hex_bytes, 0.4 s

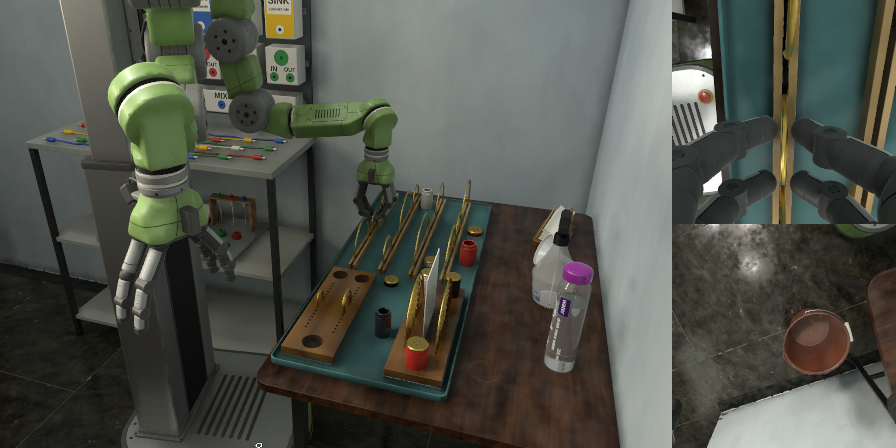R -210 424 644, 0 100 0, 61 0 79, 126, tips 18 -74 147, 18 74 147, -18 74 147, -18 -74 147. L 95 639 1328, 0 100 0, 95 0 -32, 7, tips 18 11 147, 18 -12 147, -18 -12 147, -18 12 147. Base. Camera 698, 0 45 89, 100 1 0

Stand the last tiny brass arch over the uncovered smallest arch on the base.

800800800800800800000800800800800800800800800800800800800800800800800800800FFF8007C68008008408028008267FC8007CC801800800800
